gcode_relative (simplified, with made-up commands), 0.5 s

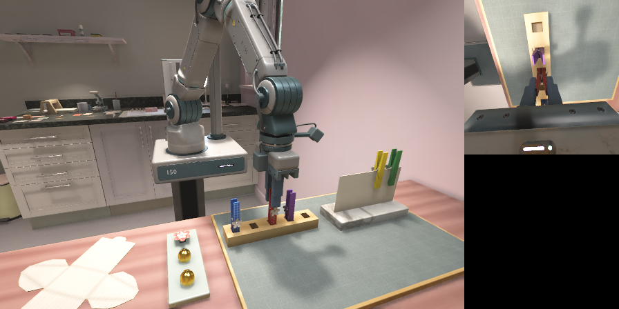R 527 151 101, 0 0 -100, 100 1 0, 17. Base. Camera 925 -54 363, -91 25 -33, 27 96 -1

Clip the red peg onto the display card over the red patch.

G91 G1 X0.7 Y3.3 Z87.2 A0.0 B-0.2 C24.4 S15.9
